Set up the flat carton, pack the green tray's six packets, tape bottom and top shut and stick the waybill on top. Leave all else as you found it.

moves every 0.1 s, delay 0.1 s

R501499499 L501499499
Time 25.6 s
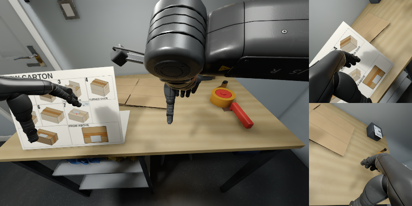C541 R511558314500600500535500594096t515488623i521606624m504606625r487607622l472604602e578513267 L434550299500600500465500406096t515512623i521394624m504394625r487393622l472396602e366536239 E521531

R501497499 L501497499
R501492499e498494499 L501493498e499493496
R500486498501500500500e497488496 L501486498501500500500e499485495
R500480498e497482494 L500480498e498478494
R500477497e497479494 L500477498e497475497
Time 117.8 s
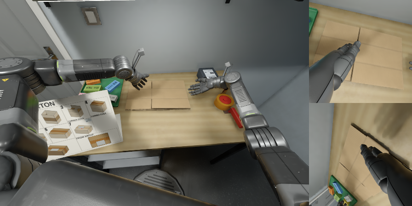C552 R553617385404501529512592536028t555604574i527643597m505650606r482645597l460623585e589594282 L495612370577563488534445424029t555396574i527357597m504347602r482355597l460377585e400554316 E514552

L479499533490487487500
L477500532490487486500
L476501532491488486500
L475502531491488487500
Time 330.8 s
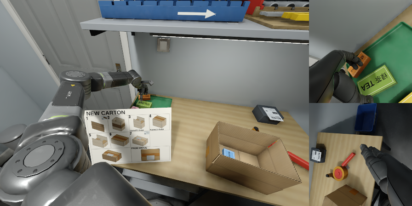C542 R678584249459538583569572501030t555604574i527644597m504653602r482645597l460622585e619585176 L479636418498600491472491404071t515496624i524410625m506410625r490460566l478461559e426561341 E537542

L499516499
L499532498500501500500
L499541498
L500537499
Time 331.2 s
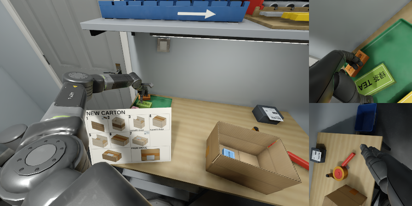C542 R678584249459538583569572501030t555604574i527644597m504653602r482645597l460622585e619585176 L479642418498600491472491404071t515496624i524410625m506410625r490460566l478461559e427563342 E537542

L500532500
L500527499
L499516499
hold
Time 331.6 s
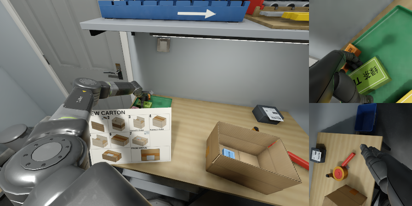C542 R678584249459538583569572501030t555604574i527644597m504653602r482645597l460622585e619585176 L479656418498600491472491405071t515496624i524410625m506410625r490460566l478461559e432570342 E537542

hold
Lt500497500i500503500m500503500
Lt500494500i500505500m500505500
Li500505500m500505500
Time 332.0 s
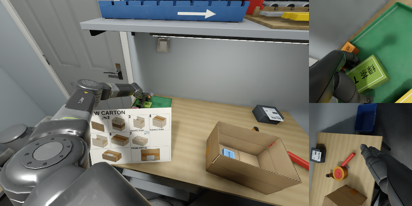C542 R678584249459538583569572501030t555604574i527644597m504653602r482645597l460622585e619585176 L479658418498600491472491405066t515494624i524413625m506413625r490460566l478461559e432571342 E537542

Lt500495500i500505500m500505500
Lt500495500i500505500m500505500
Li500505500m500505500
Lt500496500i500505500m500505500
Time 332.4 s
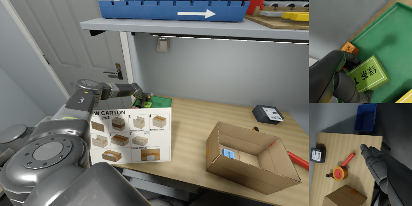C542 R678584249459538583569572501030t555604574i527644597m504653602r482645597l460622585e619585176 L479658418498600491472491405057t515489624i524417625m506417625r490460566l478461559e432571342 E537542

Li500501500m500501500
Lt501489499i500504500m500504499r500500498l501500498
Lt501482498i499507499m500507498r500500497
Lt501482498l501499497
Lt501482498i499510499m500509498r500500497
Lr500500497l501500498
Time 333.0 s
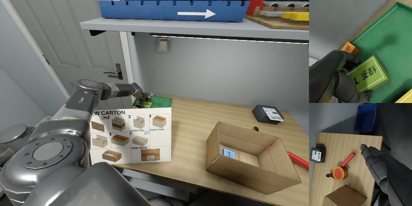C542 R678584249459538583569572501030t555604574i527644597m504653602r482645597l460622585e619585176 L479658418498600491472491405053t515487624i523419625m506419625r490460563l479460556e432571342 E537542

Ll500500498
Lr500500497l500500498
hold
L499489500r500499497l500499498
L500472500e490483499
